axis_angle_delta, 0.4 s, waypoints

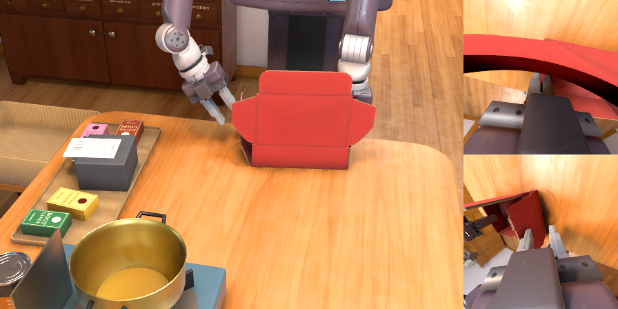R 461 -176 100, -3 54 -84, 4 -84 -54, 34. L 444 103 51, 1 0 -100, 6 -100 0, 8. Base. Camera 1646 -14 789, -82 -11 -56, -13 99 -1

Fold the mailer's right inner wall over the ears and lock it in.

right position: -0.1 4.2 -0.9; rotation: 0.64 0.66 -0.39 0.3; gripper: 6.8
left position: 0.0 0.0 -0.3; rotation: -0.70 -0.64 -0.30 0.4; gripper: 0.0
base: 0.0 0.0 0.0
